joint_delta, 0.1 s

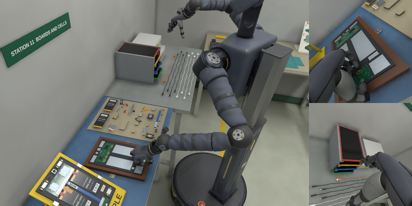R joints 109 27 -85 110 -106 93 -98, 504 -38 428, 0 0 -100, 100 0 0, 96, tips 15 -12 123, 21 106 124, 4 106 125, -13 107 122, -28 104 102. L joints -65 18 42 114 48 -30 4, 137 534 17, 2 0 -100, -85 -52 -2, 25, tips 16 -19 107, 16 -74 108, 6 -43 74, -10 -40 64, -21 -39 58. Torso joints 738. Base. Camera -428 1020 957, 57 -55 -61, -67 -74 5

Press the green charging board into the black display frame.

R499500500500499500500500 L500501506506498482504508t499507505i499491507m500500500r500500501l500500501
